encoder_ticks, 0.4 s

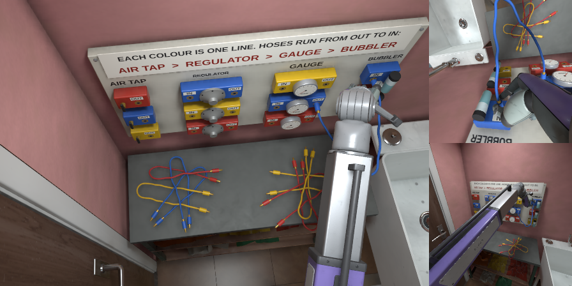R joints 23 109 188 -20 -67 -145, 734 -400 443, 58 -80 -13, 1 17 -98, 0, tips 18 40 120, 18 62 122, 7 33 70, -8 29 64, -17 31 56. Torso joints 687. Base. Camera 327 128 1277, 38 -9 -92, -24 -97 0
2312,3284,188,1825,1282,402,0,18,40,120,18,62,122,7,33,70,-8,29,64,-17,31,56,687,0,0,2048

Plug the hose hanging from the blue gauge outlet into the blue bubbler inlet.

2312,3279,195,1828,1294,404,0,21,71,102,23,23,103,7,33,70,-8,29,63,-16,31,58,687,0,0,2048
